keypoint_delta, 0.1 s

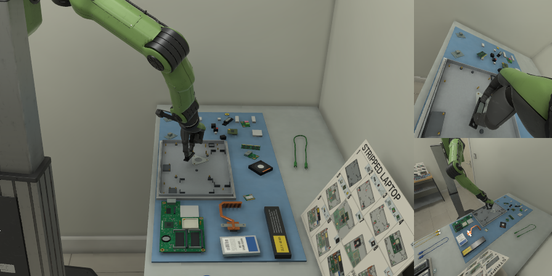R -27 912 1515, -5 100 -5, 36 7 93, 14, tips 15 27 124, 16 68 125, 7 45 63, -10 43 55. Base. Camera 978, 2 49 87, 100 -4 0

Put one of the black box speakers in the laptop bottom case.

R501500501504502512494500486t500508498i501492498m500500500r500499501 B473498568
